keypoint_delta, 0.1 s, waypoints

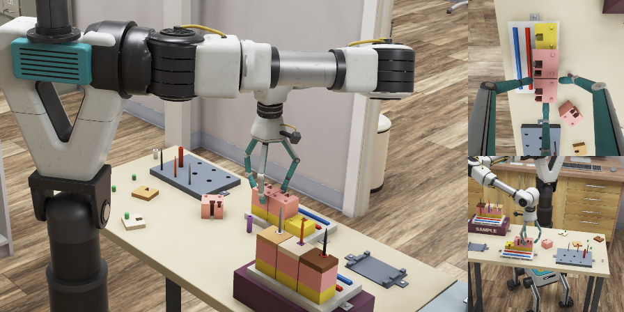R 102 825 1557, 1 100 0, -97 1 -25, 64, tips 0 -39 199, 33 19 199, -32 18 199. Base. Camera 902, 1 42 91, 100 -3 0

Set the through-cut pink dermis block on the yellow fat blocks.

R501494500502500502494500498t500500500i501500500m499501501 B500500500
